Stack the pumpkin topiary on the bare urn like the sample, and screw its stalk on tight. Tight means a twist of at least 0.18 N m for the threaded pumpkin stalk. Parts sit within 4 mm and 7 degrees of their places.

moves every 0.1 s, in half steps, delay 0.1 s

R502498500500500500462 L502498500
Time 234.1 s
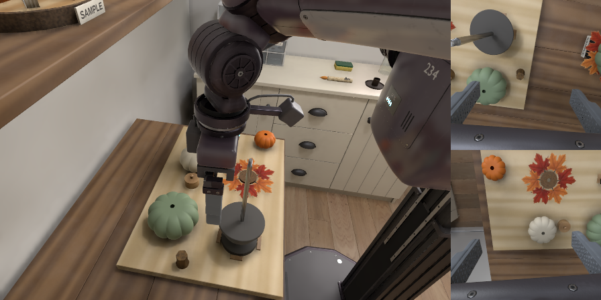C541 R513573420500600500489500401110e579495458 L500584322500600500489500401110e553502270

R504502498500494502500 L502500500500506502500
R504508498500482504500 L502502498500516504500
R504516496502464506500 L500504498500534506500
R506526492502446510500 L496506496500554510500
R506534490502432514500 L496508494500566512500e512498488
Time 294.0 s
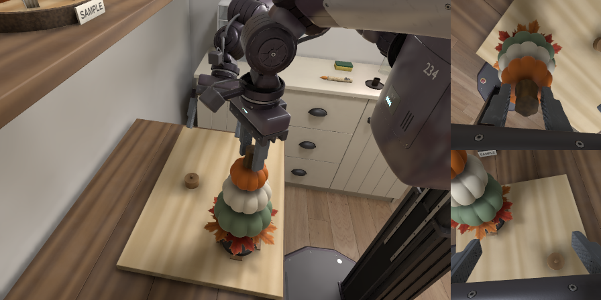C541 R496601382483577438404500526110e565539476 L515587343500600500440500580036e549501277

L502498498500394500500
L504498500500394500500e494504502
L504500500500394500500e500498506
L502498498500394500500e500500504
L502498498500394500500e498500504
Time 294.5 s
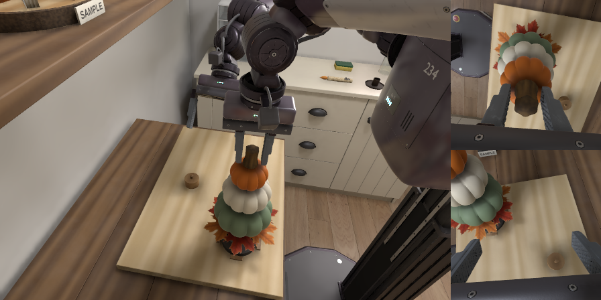C541 R496601382483577438404500526110e565539476 L515586343500600500400500490036e550501277

L502500498500394500500e498498506
L502500500500394500476
L502498500500394500500e488512500
L502498498500398500500e494506502
L504500498500434500500
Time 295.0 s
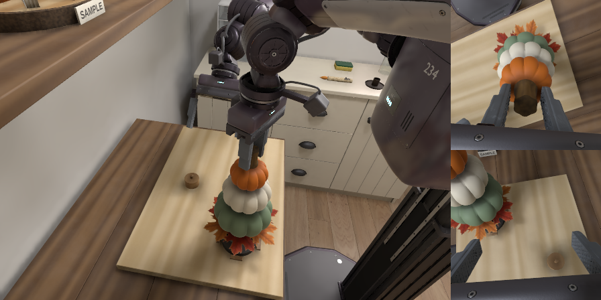C541 R496600382483577438404500526110e565539476 L515586343500600500448500415034e549502277

L504500498
hold
L502500498500500500500
hold
hold
L502500498500546500500e506490506
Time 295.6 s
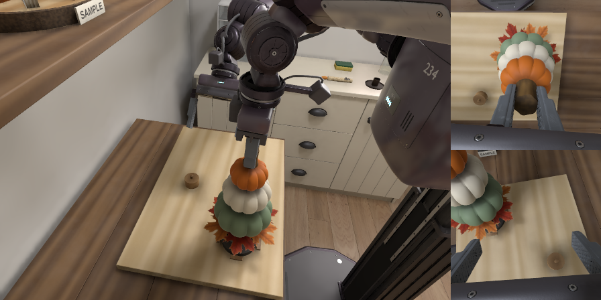C541 R496600382483577438404500526110e565539476 L515586343500600500474500403023e549502277

L502500498500594500500
L504502498500608500500e510484510
L504502498500608500500
L504502498500608500500e510484510
L504502496500610500500
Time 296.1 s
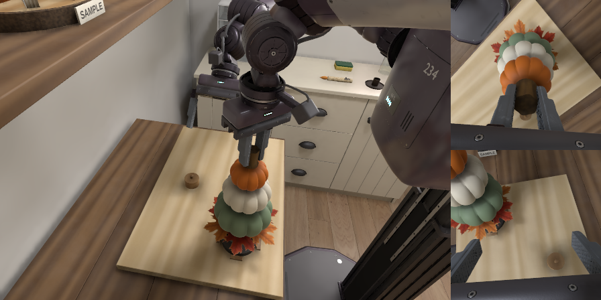C541 R496600382483577438404500526110e565539476 L515586343500600500406500467023e552498279

L504502496500610500500e512484512
L502502498500608500500
L502502498500608500500e498500506
L504502498500610500500
L502502496500610500500e494504502
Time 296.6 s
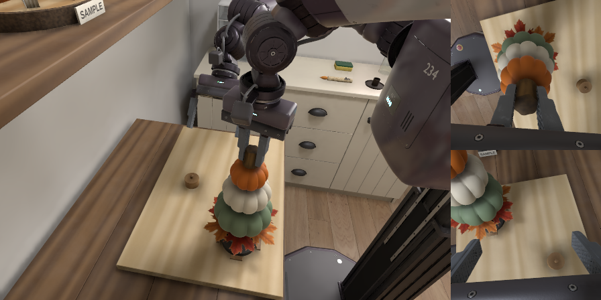C541 R496600382483577438404500526110e565539476 L515586343500600500418500557023e554495280

L504502498500610500500
L504502498500608500500e494502504
L502502496500608500500
L502502498500610500500e498500504
L504502498500610500500e492506502
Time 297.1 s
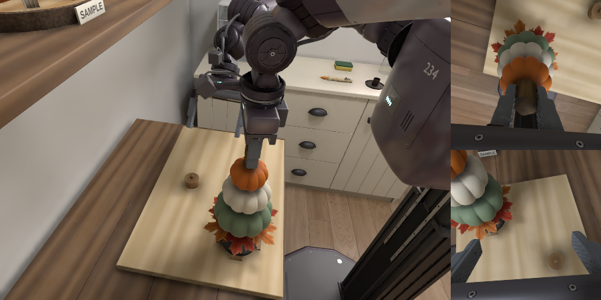C541 R496600382483577438404500526110e565539476 L515586343500600500508500600023e555495280

L502502498500610500500
L502502498500610500500e492506502
L504502498500608500500
L502502498500608500500e492506502
L504502498500610500500
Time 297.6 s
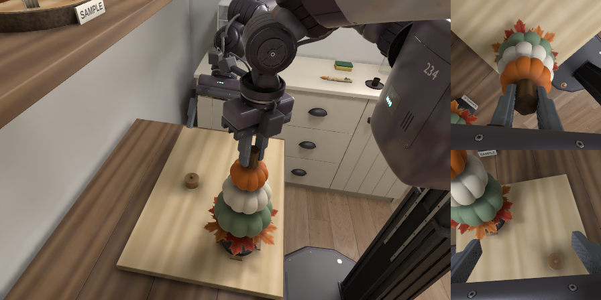C541 R496600382483577438404500526110e565539476 L515587343500600500594500533023e554495280

L504502498500610500500e496502504
L504502498500608500500e494504504
L502502498500608500500
L504502498500610500500e494504504
L504502498500610500513
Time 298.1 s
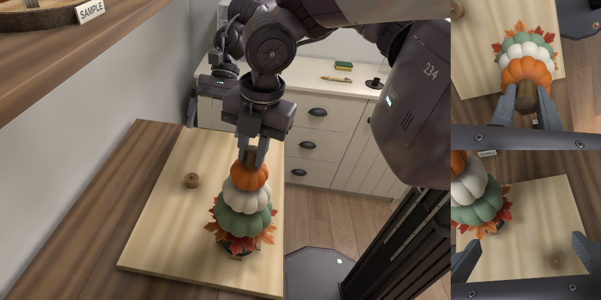C541 R496600382483577438404500526110e565539476 L515587343500600500576500435023e554495280

L502502498500608500500
L504502498500602500500
L504502498500564500500
L502498498
hold
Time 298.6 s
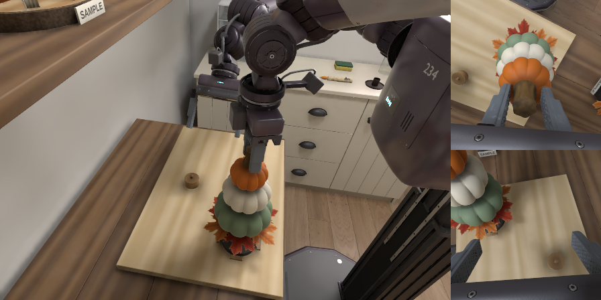C541 R496600382483577438404500526110e565539476 L516587343500600500516500401036e556493281

L500498500500500500500
hold
hold
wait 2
L504500498
L504500496
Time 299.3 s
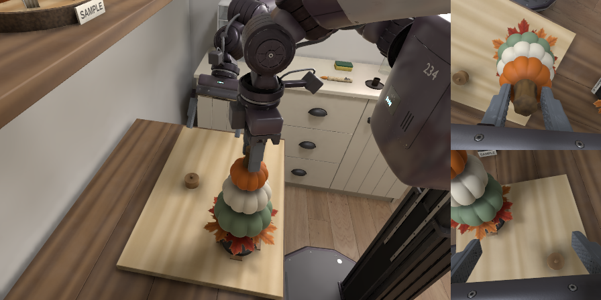C541 R496600382483577438404500526110e565539476 L515587343501600500516500401036e556493282

hold
hold
hold
L502498500500454500500
L502498500500406500500
L502498498500392500500
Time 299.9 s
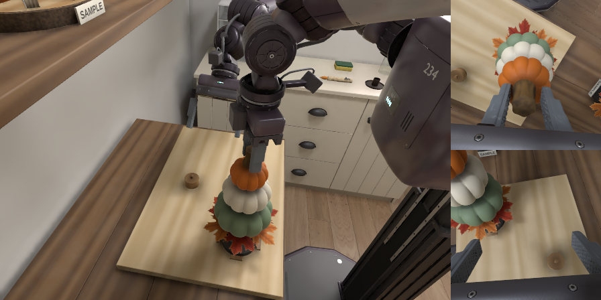C541 R496600382483577438404500526110e565539476 L515587343501600500540500408036e554495280

L504500498500392500500e486514494
L504500498500392500500
L504498498500392502500
L502498498500390500500
L502500498500390500500
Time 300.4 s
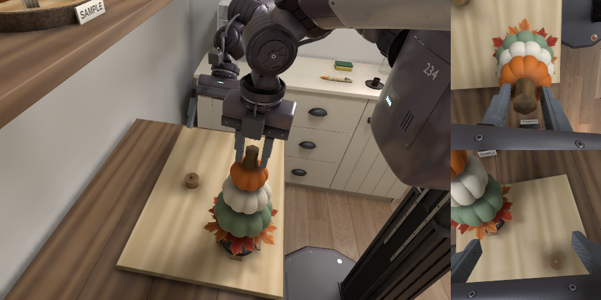C541 R496600382483577438404500526110e565539476 L516587343500600500597500478036e552499278

L502500500498392500500e486514502
L502498500500392500500e496500506
L504498500500390500500e500496506
L504498500500392500500
L502500498500392500500e498498506
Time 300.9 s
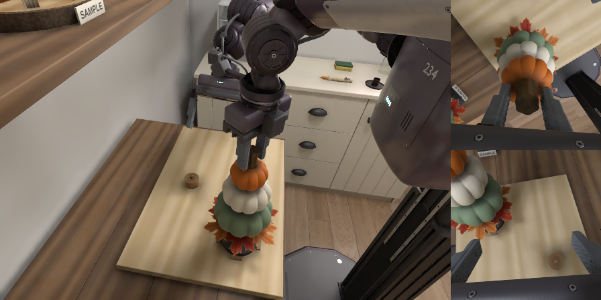C541 R496600382483577438403500526110e565539476 L516587343500600500560500580036e549502277

L502498498500390500500
L504498500500390500500e496502504
L502500500500392500500e502496506
L502498498500392500500
L504498498500390500500e498500504
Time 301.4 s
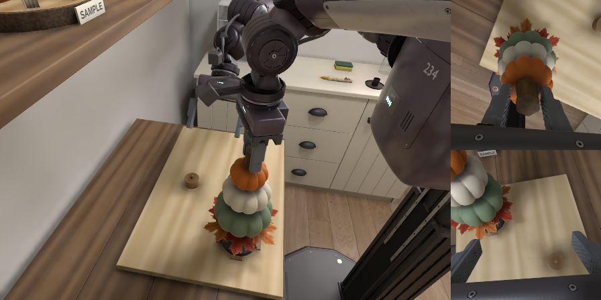C541 R496601382483577438404500526110e565539476 L515587343500600500471500596036e550501277

L502500498500390500500e500494508
L502498500500392500500
L502500500500392500500e494504504
L502500498500390500500e500496508
L504498498500392500500
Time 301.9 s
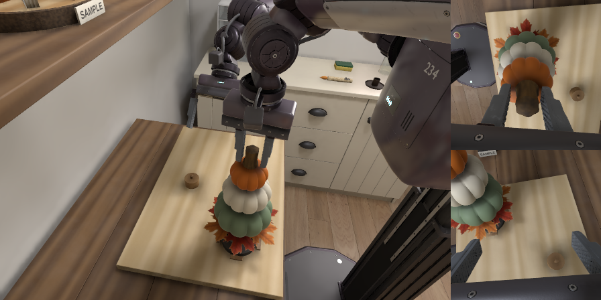C541 R496600382483577438404500526110e565539476 L515587343500600500402500522036e549501277

L504498500500392500500e498500506
L502498500500390500500e500496508
L502498500500392500476
L502500498500392500500e494504502
L502498498500398500500e502496506
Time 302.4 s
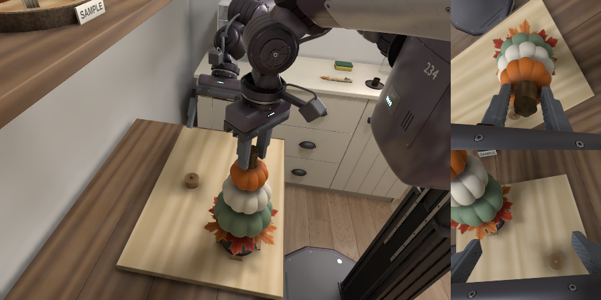C541 R496600382483577438404500526110e565539476 L516587343500600500432500427036e549502277

L504498498500436500500
hold
L502498498
L502498498500500500500
hold
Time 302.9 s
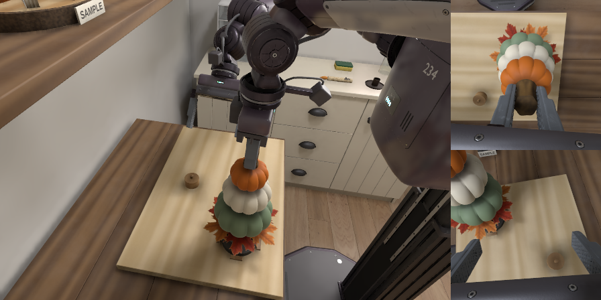C541 R496600382483577438404500526110e565539476 L515587343500600500474500403023e549502277

hold
L504498498500546500500e504490508
L504500498500594500500
L504500498500608500500e510484512
L502500498500608500500
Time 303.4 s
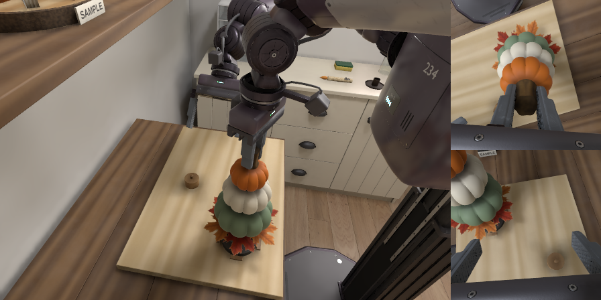C541 R496601382483577438404500526110e565539476 L515587343500600500427500431023e551499278

L502500498500608500500e510484512
L504500498500610500500
L504500496500610500500
L504500496500608500500e500498504
L504500498500608498500
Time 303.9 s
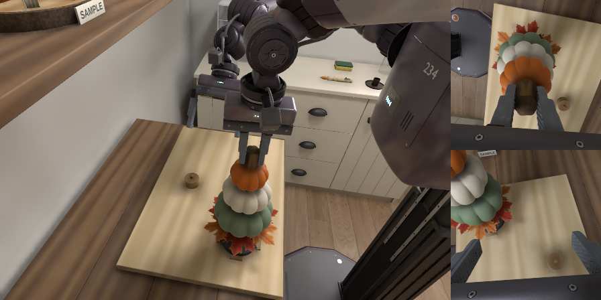C541 R496600382483577438404500526110e565539476 L515587343500600500402500519023e554495280

L502500498500604498500e494504504
L504500498500578498500
L504500496500550500500
L504500496500538500500
L502500496500536498500
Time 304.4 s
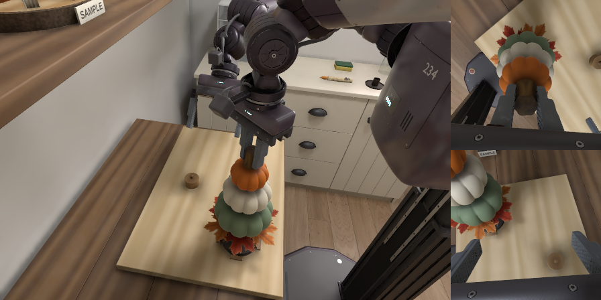C541 R496600382483577438404500526110e565539476 L515587343500600500440500580023e554495280

L502500498500536498500
L504500498500542500500e490506504
L504500498500568500500
L502500496500594498500e496502506
L502500496500604500500e492506504
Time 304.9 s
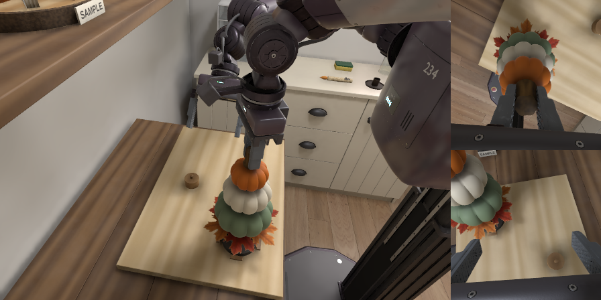C541 R496601382483577438404500526110e565539476 L515587343500600500498500600023e555495280

L504500498500608500500
L504500498498610500500e492504506
L504500496498604500500
L502500496500578498500
L502500496500550500500
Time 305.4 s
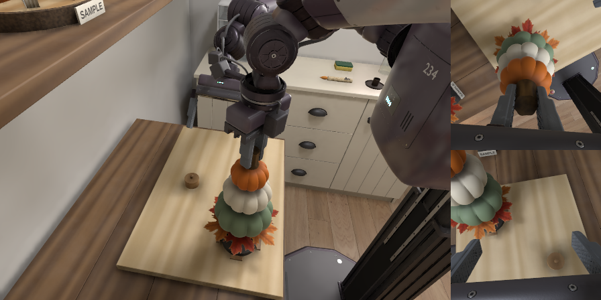C541 R496601382483577438404500526110e565539476 L515587343500600501580500560023e555495280

L504500496498538500500e494502506
L502500498498536500500e486510502
L502500498500536500500
L502500496500542500500
L504500496500566500500
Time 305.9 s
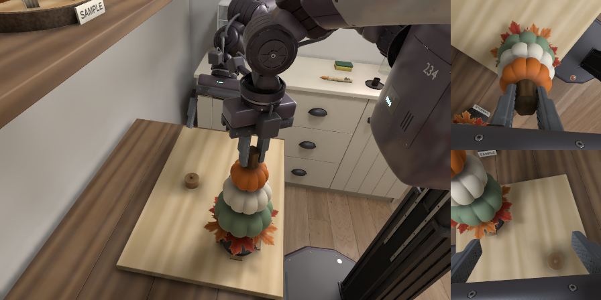C541 R496600382483577438404500526110e565539476 L515587343500600500595500531023e554496279

L504500498500594500500e496500506
L502502498500606500500
L502502498500608500500e492504506
L502500496500610500500
L502500496500610500513
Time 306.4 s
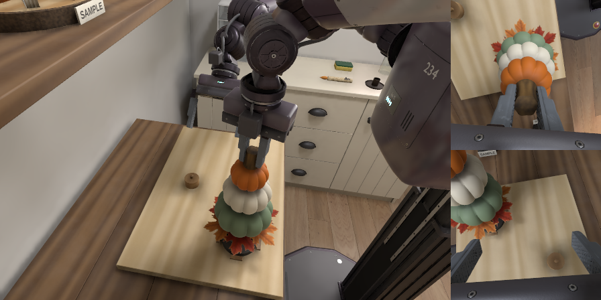C541 R496600382483577438404500526110e565539476 L515587343500600500576500435023e554495280

L502500496500608500500
L504502498498600500500
L504502498498564500500
hold
hold
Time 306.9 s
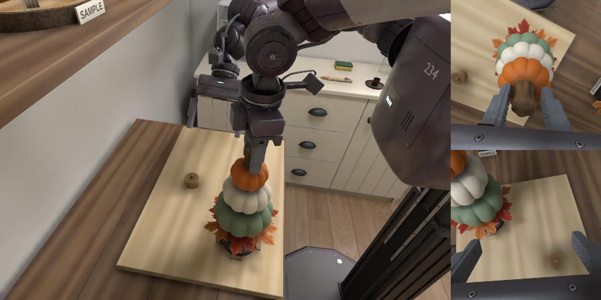C541 R496600382483577438404500526110e565539476 L516587343500600500516500401036e557492282

hold
L502498500
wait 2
L502498498500454500500
L502498498500408500500
L502500498500392500500
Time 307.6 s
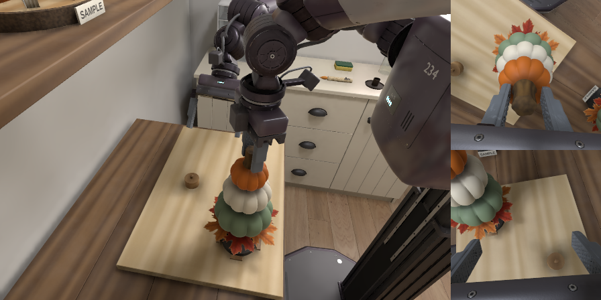C541 R496600382483577438404500526110e565539476 L516587343500600500540499408036e556493282

L502500498500390500500
L502498500500392502500e486516494
L502498500500392502500
L504498498500392500500
L504498498500390500500e486516496
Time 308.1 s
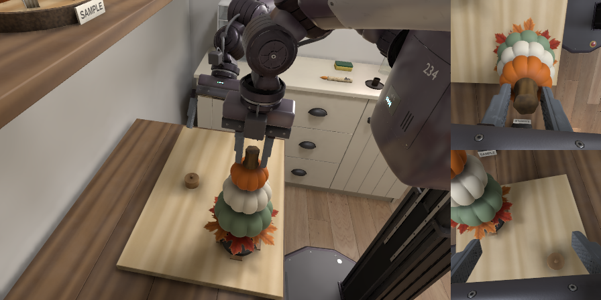C541 R496600382483577438404500526110e565539476 L516587343500600500600500498036e551499278

L502500500500390500500
L502500500500392500500
L502498498500392500500e498500502
L502498498500392502500e502494504
L504498500500390502500e496500504
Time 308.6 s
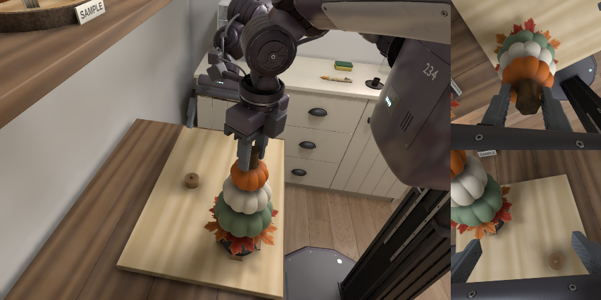C541 R496600382483577438404500526110e565539476 L515587343500600500551500586036e550501277

L504500500500390500500e500498506
L502498500500392500500
L502498500500392500500e498500504
L502500498500390500500e500494504
L502498498500390500500
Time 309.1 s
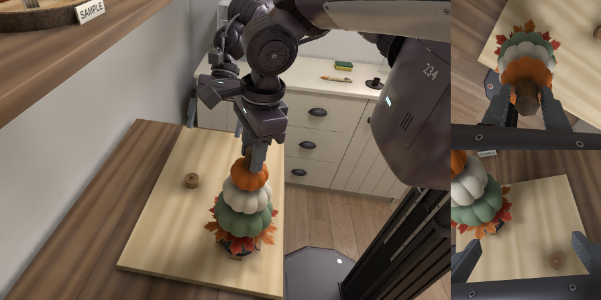C541 R496600382483577438404500526110e565539476 L515587343500600500451500587036e550501277

L504498498500392500500e498500504
L502500500500392500500e502496506
L502498500500392500500
L504498498500390500500e496500504
L502498498500390500500e500496506
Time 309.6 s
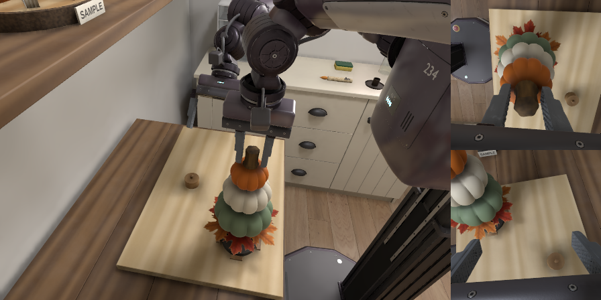C541 R496600382483577438404500526110e565539476 L515587343500600500400500501036e550501277

L502500500500392500500e496502504
L504500500500392500500e498500504
L502498500500392500476e496502504
L502498498500390500500
L502498498500398500500e488514498
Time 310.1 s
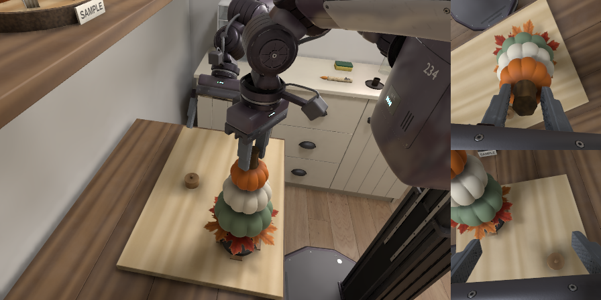C541 R496600382483577438404500526110e565539476 L516587343500600500449500414032e549502277

L502500498500438500500
L502500498500478500500
hold
hold
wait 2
L502500498500548500500
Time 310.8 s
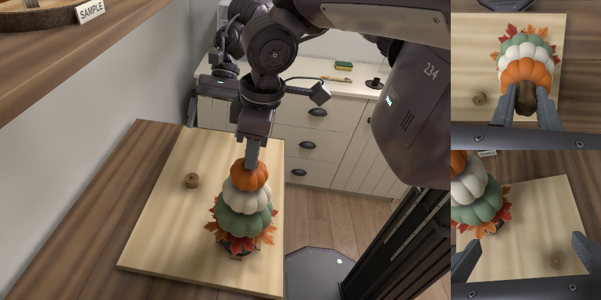C541 R496600382483577438404500526110e565539476 L516587343500600500475500403023e548503276

L502500498500594500500e508488508
L502502498500608500500
L502502498500608500500e508484510
L502502498500608500500
L502502498500610500500e510484510
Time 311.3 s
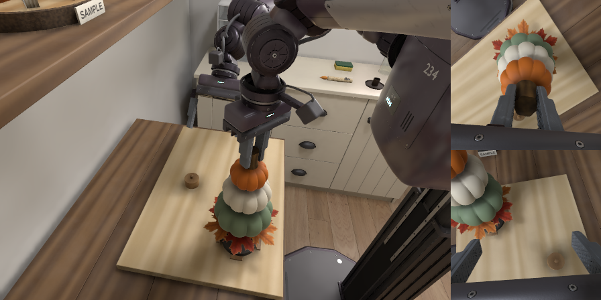C541 R496600382483577438404500526110e565539476 L516587343500600500410500457023e551499278

L502502498500610500500
L502502498500610500500e512484512
L504502498500610500500
L504502498500608500500e500496506
L504502498500608500500
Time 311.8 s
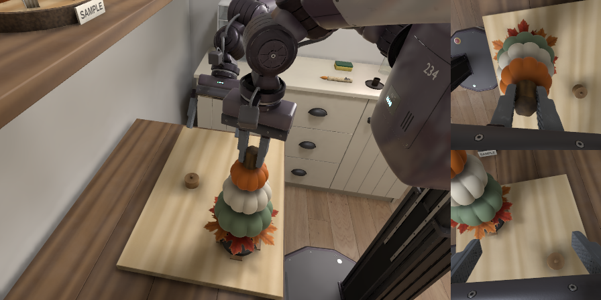C541 R496601382483577438404500526110e565539476 L515587343500600500412500548023e554495280

L504502498500610498500e496502504
L506502498500610500500
L506502496500608500500e496500504
L504502496500608500500e490506502
L504502496498610500500
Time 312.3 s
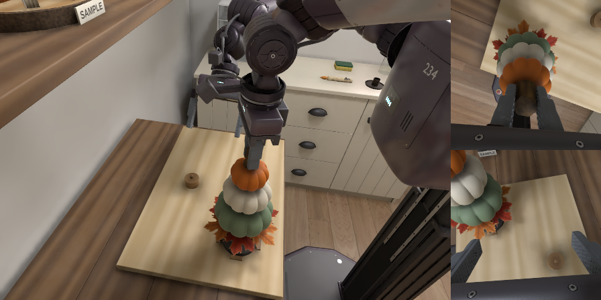C541 R496600382483577438404500526110e565538476 L515587343500600501508500600023e554495279

L504502496498610500500e492504506
L504502496498610500500
L504502496498608500500e494504506
L504502496498608500500
L502502496498610500500e496500508
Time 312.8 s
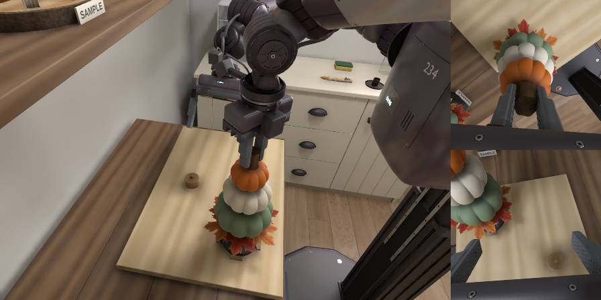C541 R496601382483577438404500526110e565539476 L515587343500600500590500543023e555495280

L502502496498610500500e492504504
L502502496498608500500
L502502494500608500500e494502504
L502502494500608500500
L502502496500610500513
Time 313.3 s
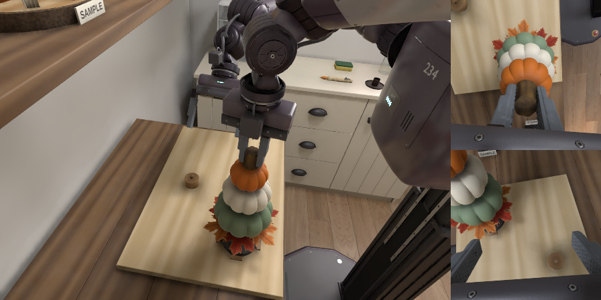C541 R496600382483577438404500526110e565538476 L516587343500600501582500443023e555495280

L502502496498610500500
L502502498498602500500
L502502496500562500500
L502502496500520500500
hold
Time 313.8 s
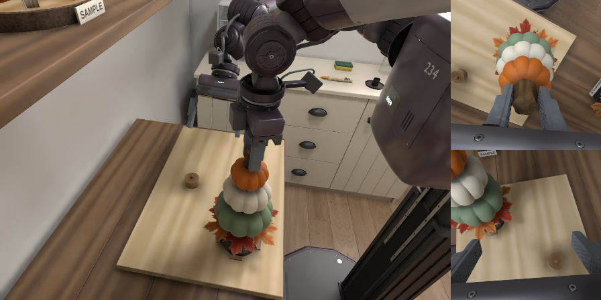C541 R496600382483577438404500526110e565539476 L515587343501600500518500402036e557492282

hold
hold
hold
hold
L502498498500456500500
